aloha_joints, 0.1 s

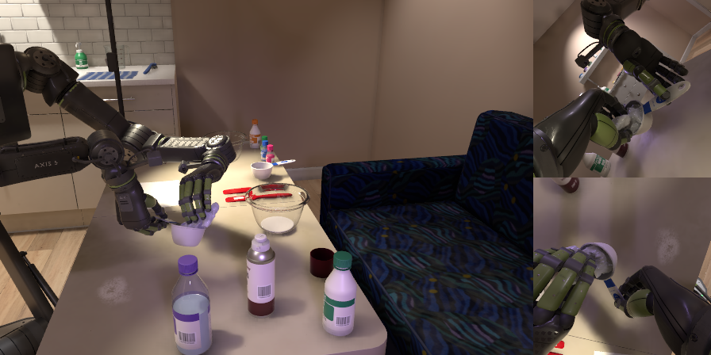R joints 70 -5 -78 60 71 -72 133, 515 189 833, -13 81 -57, 31 -51 -80, 0, tips 15 41 124, 20 56 125, 3 53 126, -13 48 121, -28 51 109. L joints 39 28 -13 62 101 -72 -96, 607 204 853, 45 -48 -75, -6 82 -57, 25, tips 14 -25 124, 21 -64 125, 4 -67 125, -12 -62 122, -28 -64 109. Torso joints 371. Camera 1226 -417 1292, -53 76 -37, 82 57 0
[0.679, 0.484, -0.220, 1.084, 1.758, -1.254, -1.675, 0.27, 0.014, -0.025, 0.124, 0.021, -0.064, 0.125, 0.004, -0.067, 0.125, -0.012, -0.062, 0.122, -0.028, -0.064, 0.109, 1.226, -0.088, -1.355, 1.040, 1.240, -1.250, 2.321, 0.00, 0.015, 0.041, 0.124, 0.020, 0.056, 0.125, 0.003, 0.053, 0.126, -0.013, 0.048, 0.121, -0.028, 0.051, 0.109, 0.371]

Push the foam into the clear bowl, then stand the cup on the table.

[0.679, 0.494, -0.216, 1.098, 1.761, -1.260, -1.660, 0.09, 0.015, -0.030, 0.124, 0.021, -0.062, 0.125, 0.004, -0.065, 0.125, -0.013, -0.060, 0.122, -0.028, -0.063, 0.109, 1.227, -0.089, -1.355, 1.038, 1.241, -1.250, 2.318, 0.00, 0.013, 0.061, 0.115, 0.020, 0.041, 0.119, 0.004, 0.047, 0.122, -0.012, 0.047, 0.120, -0.028, 0.051, 0.109, 0.371]
